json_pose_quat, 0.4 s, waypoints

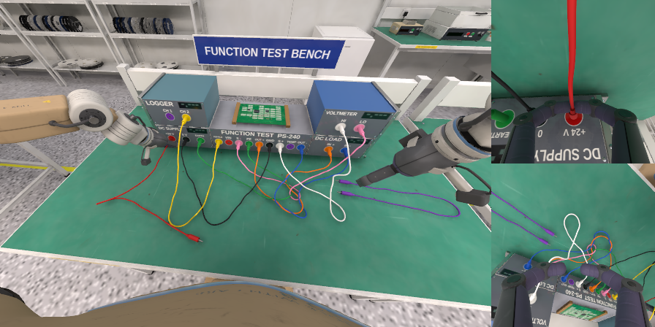R 337 -246 1043, 26 14 -96, -48 88 0, 19, tips 0 -18 130, 0 17 130. L 540 356 891, 57 0 -82, 0 100 0, 0, tips 0 7 127, 0 -8 128. Base. Camera 98 8 1348, 64 6 -77, 10 -99 0
{"right": {"position": [0.337, -0.246, 1.043], "rotation": [0.144, -0.244, 0.958, 0.036], "gripper": 0.019, "thumb": [0.000, -0.018, 0.130], "index": [0.000, 0.017, 0.130]}, "left": {"position": [0.540, 0.356, 0.891], "rotation": [0.301, 0.000, 0.954, 0.002], "gripper": 0.000, "thumb": [0.000, 0.007, 0.127], "index": [0.000, -0.008, 0.128]}, "base": [0.000, 0.000, 0.000]}

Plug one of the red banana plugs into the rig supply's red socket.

{"right": {"position": [0.337, -0.246, 1.042], "thumb": [0.000, -0.019, 0.130]}, "left": {"position": [0.554, 0.355, 0.893], "rotation": [0.303, -0.001, 0.953, 0.002], "thumb": [0.000, -0.008, 0.117], "index": [0.000, 0.017, 0.110]}}
